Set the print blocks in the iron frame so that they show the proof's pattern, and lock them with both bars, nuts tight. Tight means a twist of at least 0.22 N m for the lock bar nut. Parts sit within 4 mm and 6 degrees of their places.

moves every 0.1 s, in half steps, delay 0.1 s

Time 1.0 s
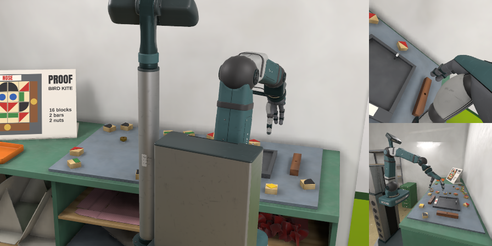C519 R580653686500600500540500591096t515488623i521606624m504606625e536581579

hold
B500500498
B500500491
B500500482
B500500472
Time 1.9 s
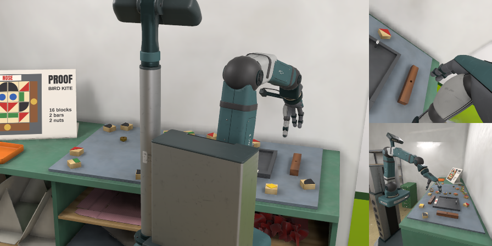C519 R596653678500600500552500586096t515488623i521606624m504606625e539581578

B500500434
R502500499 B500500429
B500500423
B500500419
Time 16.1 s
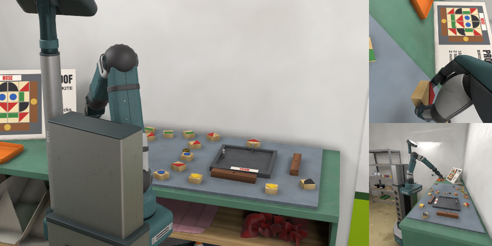C519 R418680723527589538420499560021t515522624i515572625m506545564e456584622

R643500481499530498500
R644500482500532500500
R647500483499532498500
R647500480499534498500
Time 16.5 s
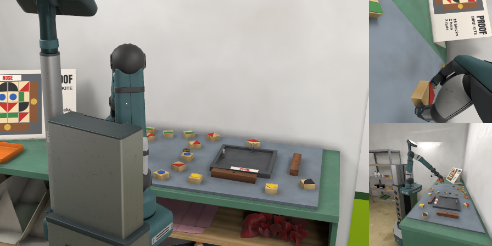C519 R446680718534589531434499575021t515522624i515572625m506545563e462581612

R647500480499534498500
R647500480501536497500
R648500482501536497500
R651500478499536498500
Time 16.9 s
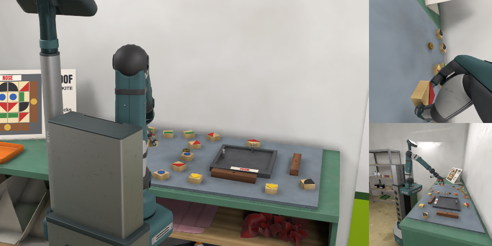C519 R474680714540589522454499589021t515522624i515572625m506545563e465581607

R651500478499536498500
R651500478499536498500
R651500478499536498500
R650500476501534497500
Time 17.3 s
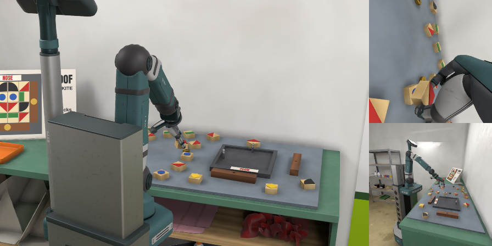C519 R503680710544589511477500597021t515522624i515572625m506545563e467581608

R650502476501534497500
R650500476501532497500
R650500476499532498500
R649500475499530498500
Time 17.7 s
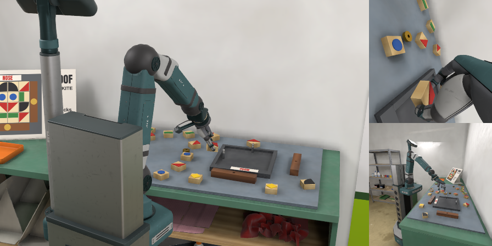C519 R532680705546589500500500600021t515522624i515572625m506545563e472582613

R649500475501528497500
R649500475501526497500
R643502473501524497500
R613514478499518498500
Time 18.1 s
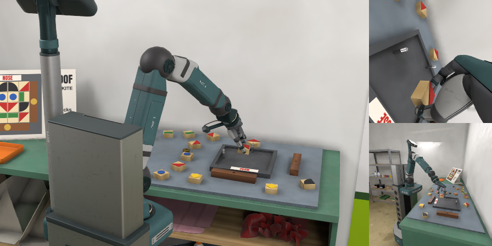C519 R560680701545589491519500598021t515522624i515572625m506545563e482585620

R573524486502512499500
R537520491
R515510493
R504502495499500498500
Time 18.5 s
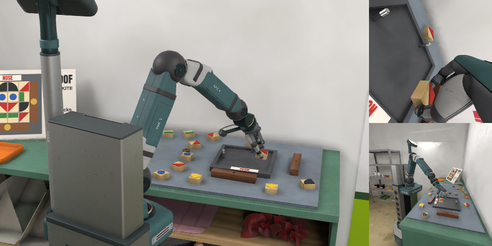C519 R573683698544589488527500596021t515522624i515572625m506545563e491588625

hold
hold
hold
R501522502
R501546502
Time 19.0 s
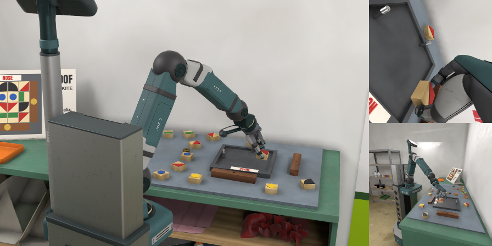C519 R574684698545588488527500596021t515522624i515572625m506545563e491588625

R501554502
R502542499
R506524499501500497500
R512510497t501508499i501492499
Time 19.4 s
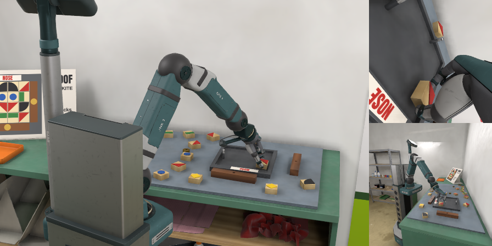C519 R574693698545588488527500596021t515522624i515572625m506545563e495591628

R510502496499500498500t500503500i500497500
R503500498t500499500i500501500
Rt499497500i500503500
Rt499495500i500504500
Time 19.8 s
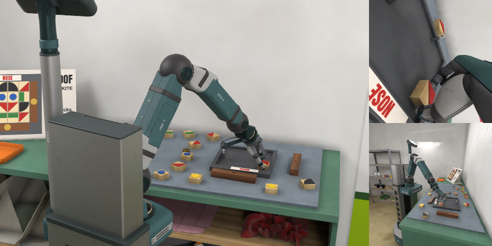C519 R575694698546588487526500596023t515521624i515574626m506545563e496591629

hold
Rt500498500m500499503
Rt500499500m500500506
Rm500498507
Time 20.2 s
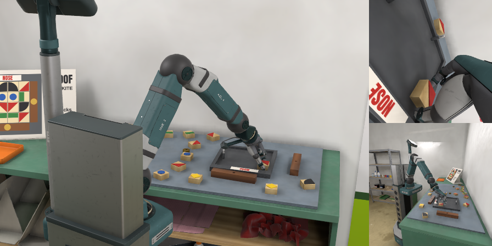C519 R576694698546588487527500596028t515517624i515577626m506544565e496592629

Rm500500506
R501498502498500501500m500500505
R501496502494500509500m500501504
R500494504487502517500
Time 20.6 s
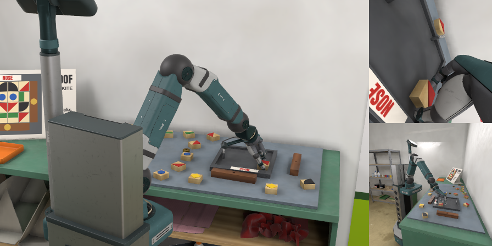C519 R576694698545588487527501596028t515517624i515577626m506543572e496592629

R501490506480504529500
R501488509474504535500
R501490509475504532500
R500492504479504527500
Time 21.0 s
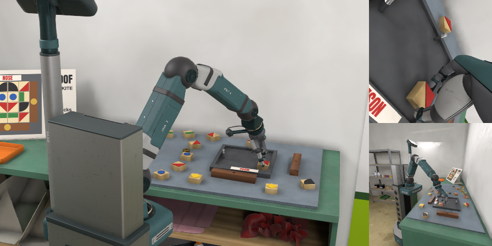C519 R575692699527592472527521594029t515517624i515577626m506544574e499594632

R500496493486502516500
R498498482
R497500476499500498500
R499500475
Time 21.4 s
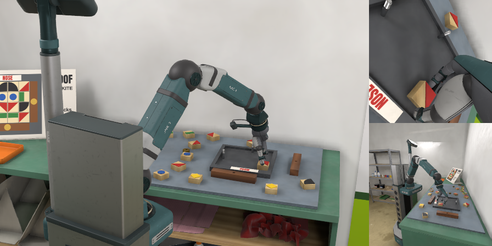C519 R574691696518592464526531592029t515517624i515577626m506544574e502597634

R499502475499498498500
R498502478499498498500
R498502485
hold
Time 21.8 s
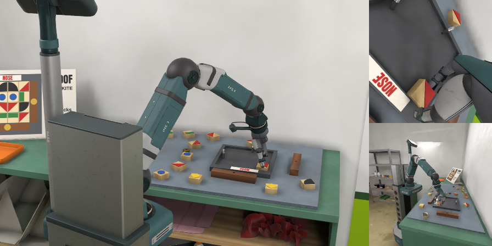C519 R574692692519591464525531592029t515517624i515578626m506544574e500595632

Ri500498499
hold
R502500499
R504498507
R504492514500498500500i501497500
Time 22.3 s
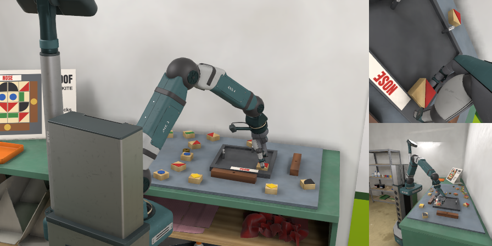C519 R574692692519591464525531592030t515517624i515578625m506544574e500595631

R498466515
R482442516502494499500t500496500i500504500
R445444536504486495500
R407468559506478494500
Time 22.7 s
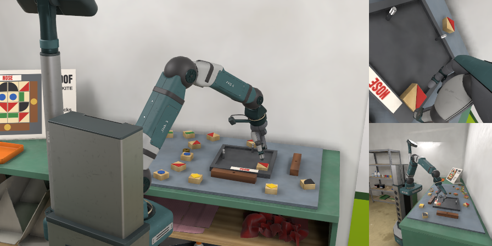C519 R572684695521591465523530593031t515515624i515578625m506544574e499594631

R387488572506472494500
R382496575506470494500
R378500577506470494500
R375502579507468496500
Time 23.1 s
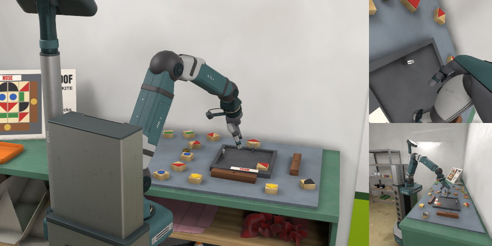C519 R550681710532591474505525597034t515513624i515581625m506544574e488589630

R375502579507468496500
R375502576509470495500
R374502577510470496500
R374502577510470496500
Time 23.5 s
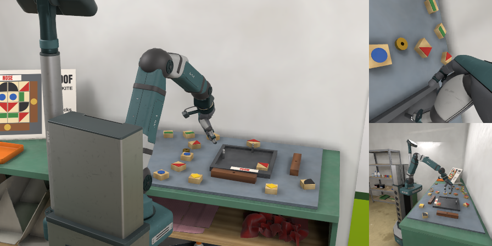C519 R526681725540591487484521597034t515513624i515581625m506544574e481588632

R375502579508470498500
R375502579508470498500
R374500577510472496500
R374500577511472498500
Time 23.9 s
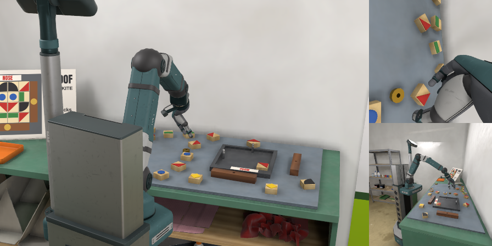C519 R502681742544590501465516592034t515513624i515581625m506544574e475590638

R375502576511474498500
R377504575511474498500
R377502575511476498500
R375502576509476499500
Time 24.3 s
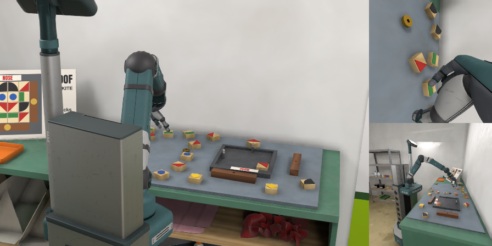C519 R478681757544589515448511585034t515513624i515581625m506544574e468593645

R375502576510478501500
R377502575512478500500
R377500575512480500500
R378502577510480501500
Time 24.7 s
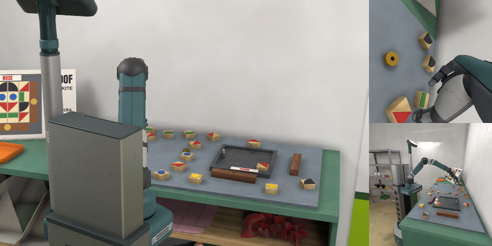C519 R453681773541587527436507576034t515513624i515581625m506544574e461600655

R383502574510482501500
R387502569510484501500
R396502564510486501500
R408502556510488501500
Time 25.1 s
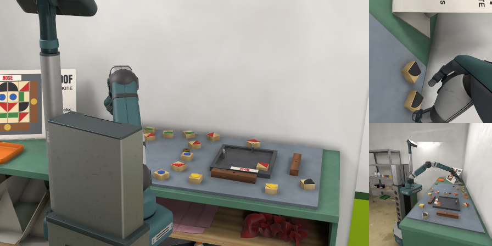C519 R430681788537585537427502568034t515513624i515581625m506544574e452613666

R442502535507492500500
R475502513
hold
hold
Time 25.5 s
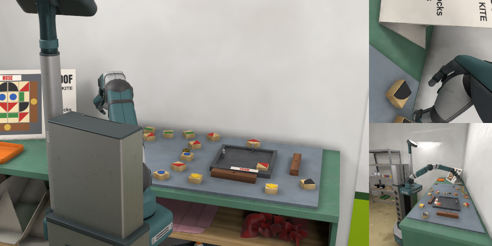C519 R420681794535584541424500565034t515513624i515581625m506544574e447622672

hold
hold
R501530502502498499500
R501560502504496495500
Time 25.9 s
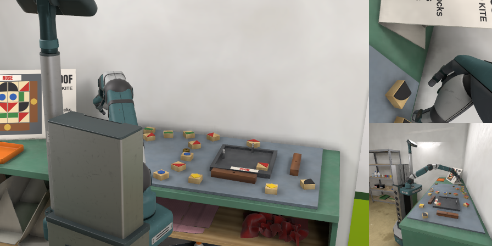C519 R420682795535584542424499565034t515513624i515581625m506544574e447622672

R500574500
R502562499
R502538499
R500514500
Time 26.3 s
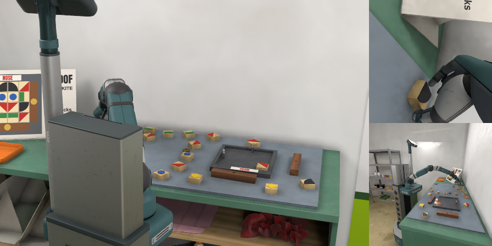C519 R421696795536583544423500563034t515513624i515581625m506544574e447625673

hold
hold
hold
hold
Rt501513500i500488500
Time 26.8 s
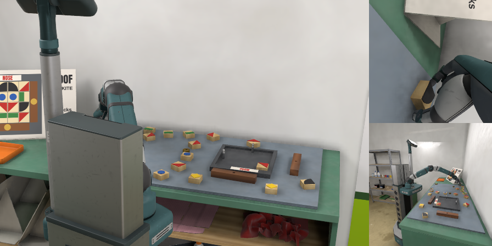C519 R420696795536583544423500563034t515513624i515581625m506544574e447626674

hold
Ri500489500
Rt500502500i500498500m500500499
Rt500503499i501497499m500500497
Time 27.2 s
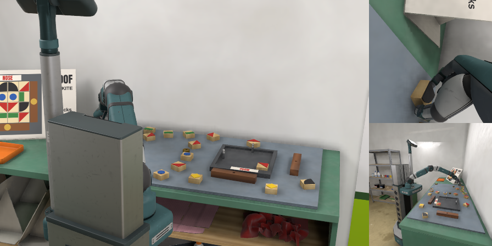C519 R420696795536583544423500563022t515521625i515573626m506544574e447626674

Rt500506499i501493499
R500500500498504504500m500500497
R501500502491510508500m500500497
R502500503485516514500
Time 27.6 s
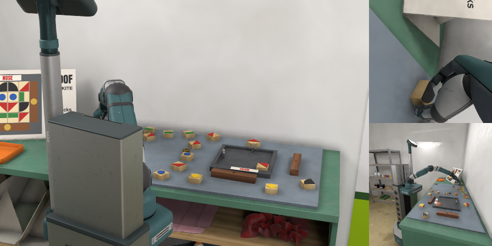C519 R420696795535584542424499565022t515521625i515572625m506544571e447626674

R503500505483522518500m500500497
R502500503485518514500
R501502502493510507500
hold
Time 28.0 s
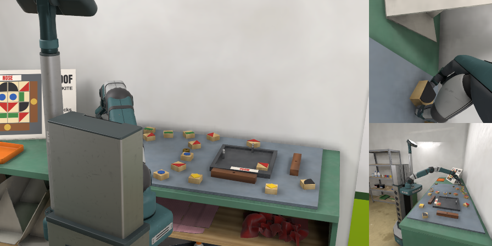C519 R420696795531591528433500574022t514521625i515572625m506544567e447631676

hold
hold
R510470494500502500500t502510498i501491498m500500499
R522440486t502512498i501489498m500500497
R547420469500506500500
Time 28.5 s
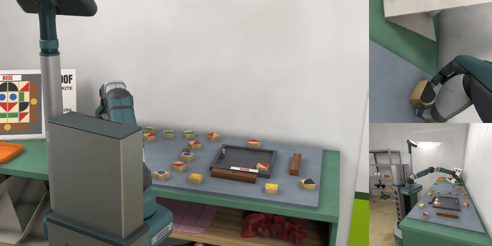C519 R421695795531591528433500574022t515521625i515572625m506544567e447630676

R570424453500510500500m500501497
R594450440500512500500
R610478430498514501500
R615496427497516499500
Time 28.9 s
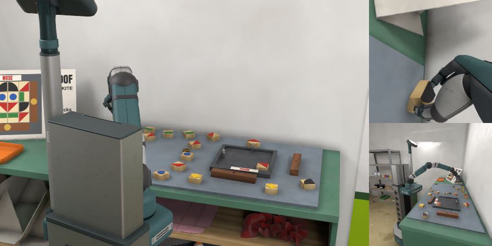C519 R434680786532591527438499578021t515522625i515572625m506545563e453613666

R617498426497518499500
R617500426498518501500
R617500426500520500500
R618500425499520498500
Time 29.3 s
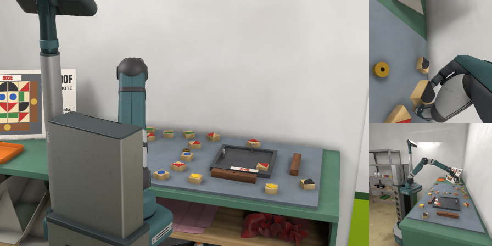C519 R457680771535591522448499585021t515522625i515572625m506545563e462599654

R619498427497520499500
R619500427497522499500
R619500427497524499500
R619500427499524498500
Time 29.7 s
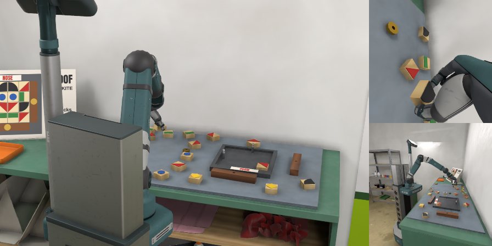C519 R480680755538591517460499592021t515522625i515572625m506545563e468591642

R622500428499524498500
R623500425499526498500
R621500426500526500500
R621500426500528500500
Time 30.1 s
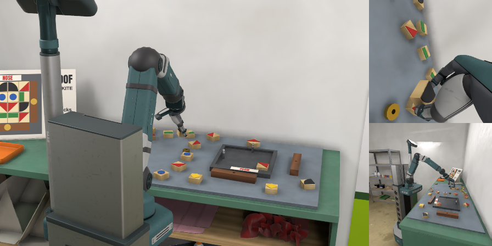C519 R504680740540591510476499597021t515522625i515572625m506545563e473587633

R622498428499528498500
R623498425497528499500
R623498425499528498500
R623500425499528498500
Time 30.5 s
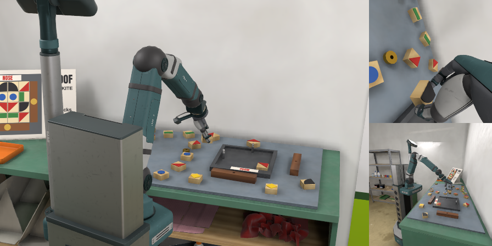C519 R527680725541591502496500600021t515522625i515572625m506545563e477586627

R623500425500528500500
R623500425500530500500
R618502425500528500500
R593514441499520498500
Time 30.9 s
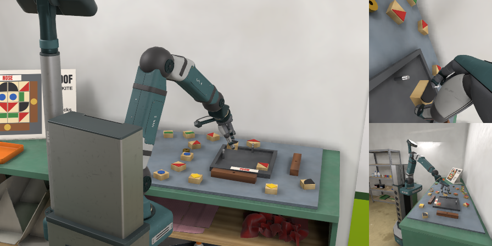C519 R551680710540591494516499599021t515522625i515572625m506545563e482586624

R561522462499512498500
R532518480499506498500
R515508491
hold
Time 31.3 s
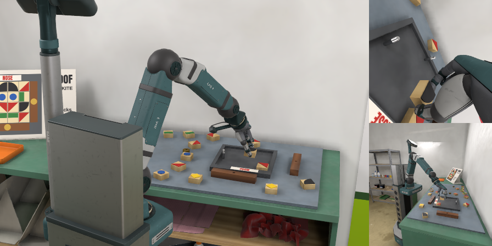C519 R564683702540591489526500597021t515522625i515572625m506545563e487587624

hold
hold
hold
R499524498
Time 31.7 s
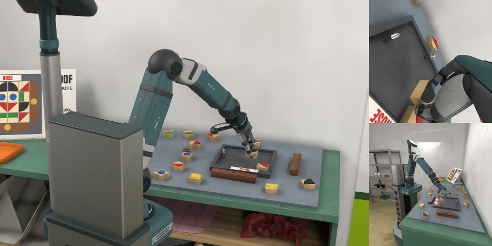C519 R564683701540591489526500596021t515522625i515572625m506545563e487587624

R499546498
R501554497
R502544499
R508526498
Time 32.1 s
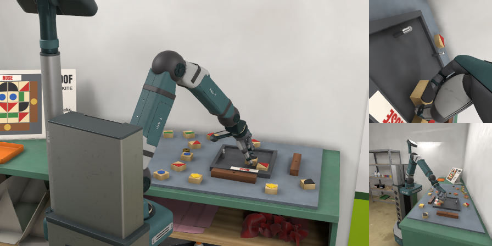C519 R565692701540591489526500596021t515522625i515572625m506545563e490589627

R512510497501500497500t500509498i501491498
R510502496t500503500i500497500
R503502498500500500500t500499500i500501500
Rt500496500i500503500
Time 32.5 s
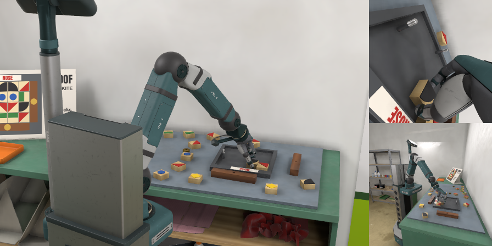C519 R566694700541591489526500596022t516522625i515573626m506545563e492590628

Rt500495500i500505500
Rt499495500i500505500m500499505
Ri500502500m500498507
Rt500499500m500498508
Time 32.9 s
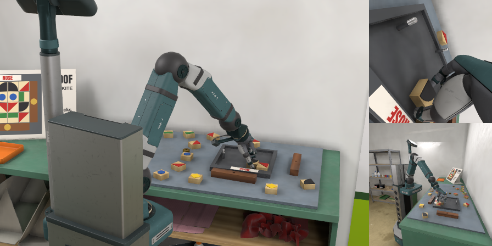C519 R566694700541591489527500596029t515517625i515578626m506544566e492590628

R500498500498500501500m500500506
R499496503494500509500
R499494505487502517500m500501502
R501490509478502525500
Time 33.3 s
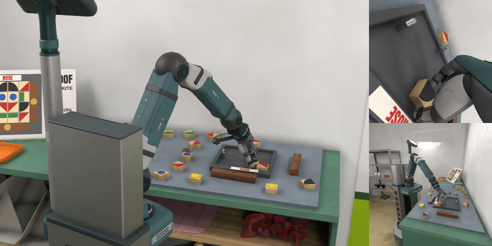C519 R566694700537592486527504596029t515516625i515578626m506543573e492590629

R501488509474504530500m500500501
R501488509474504530500
R500490504478504525500
R500494493487502513500
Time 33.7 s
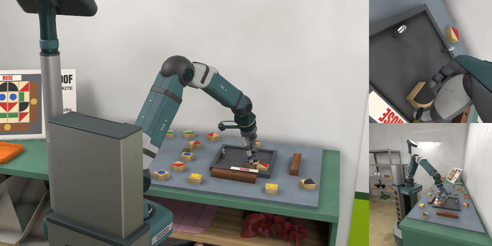C519 R565692701518593469526526593029t515516625i515578626m506544574e496593633

R498500482495500503500
R497502476
R499502475
R499502475499500498500
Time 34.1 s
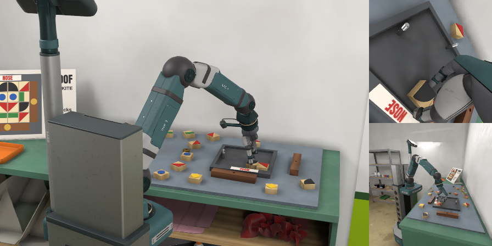C519 R565692698515592465526531592029t515516625i515578626m506544574e497594633

R498500478
R498500485
hold
Ri501498500
